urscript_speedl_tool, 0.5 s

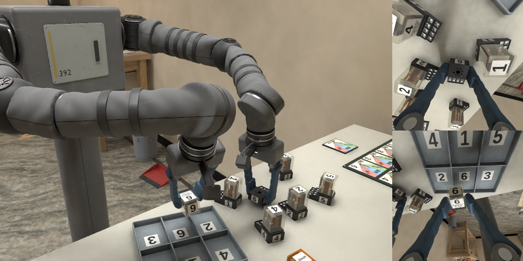R -13 381 544, -11 91 40, -90 8 -43, 34. L 172 445 655, 12 99 12, -72 0 70, 39. Camera 476, 1 39 92, 100 -1 0

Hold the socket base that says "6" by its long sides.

speedl(in_tool([-0.027, -0.049, -0.009, 0.09, 0.24, -0.31]), a=5) # right
rq_move(206) # right
speedl(in_tool([-0.020, 0.017, 0.005, -0.12, 0.00, -0.73]), a=5) # left
rq_move(194) # left
